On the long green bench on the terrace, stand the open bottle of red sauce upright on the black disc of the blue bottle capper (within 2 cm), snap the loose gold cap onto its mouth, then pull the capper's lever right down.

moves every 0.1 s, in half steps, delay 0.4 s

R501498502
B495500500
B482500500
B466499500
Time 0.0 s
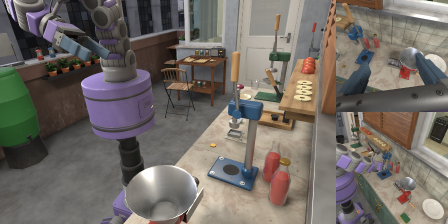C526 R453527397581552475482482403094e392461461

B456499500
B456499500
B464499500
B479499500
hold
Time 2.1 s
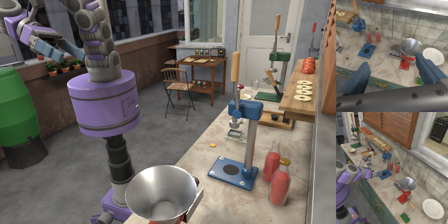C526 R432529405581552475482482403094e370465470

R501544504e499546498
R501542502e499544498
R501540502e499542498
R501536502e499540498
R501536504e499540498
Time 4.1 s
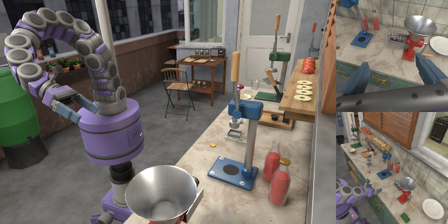C526 R432576405581552475482482403094e370511469

R501536502e499540498
R501530502e502536499
R501522502e505530503
R501512502e502520501
R501504502
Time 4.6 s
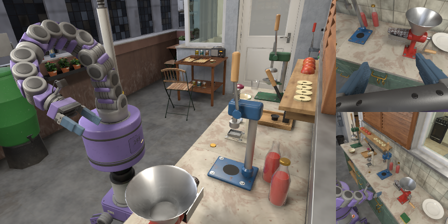C526 R432588405581552475482482403094e370522469

hold
hold
hold
R519500503502504501500
R543502505505508503500
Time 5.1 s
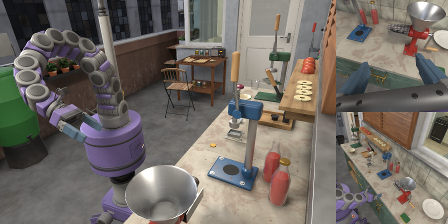C526 R432592405581552475482482403094e370527470

R569504510508512506500
R591504512510518507500
R603506513511520509500
R605506510511520509500
R605508512511522509500
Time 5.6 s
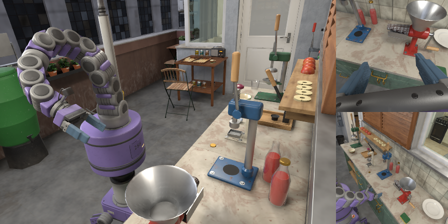C526 R438593405579554473478484404094e377524470

R605508512510522507500
R606508516510520507500
R606512522510520507500
R606516530510518506500
R603518533507516502500
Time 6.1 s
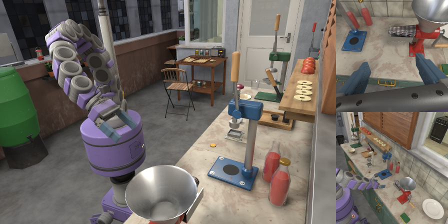C526 R466595408568565465461492408094e403517471

R599522541504514501500
R596524546504514501500
R594528553504512501500
R590532556502510499500
R587534559499510498500
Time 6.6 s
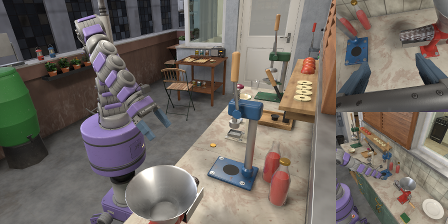C526 R494600414558571461446497416094e432515474

R584534562499508498500
R581536567499506496500
R577538568497506497500e552538485
R575540568497506497500e559544490
R576540570496504495500e563548497
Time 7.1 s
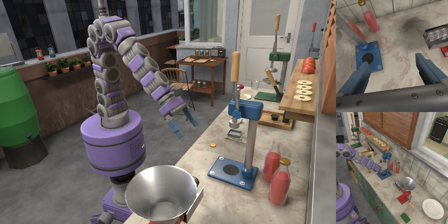C526 R519609428553573457438499422094e455520480

R571540569496504493500e571550507
R571542569496504493500e579550522
R574540571496502495500
R574540571496502495500
R568536566495504495500
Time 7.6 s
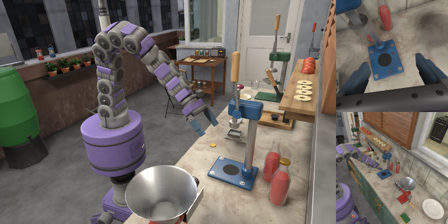C526 R541620446553570452433499425094e471531479

R562532559496504495500
R545524543496502495500
R528512527
R512504513
hold
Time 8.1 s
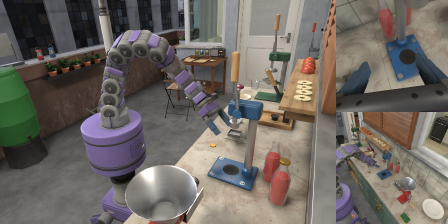C526 R560632465554566448431499428094e493544491

hold
hold
hold
hold
R496496499
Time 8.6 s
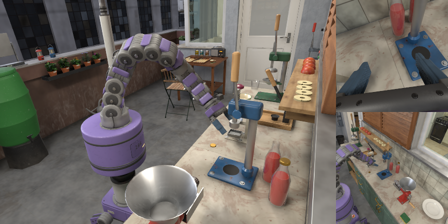C526 R566635470554565446430500429094e497547495

R495496497
hold
hold
hold
R509502489497504497500
R522508475495508495500e532522512
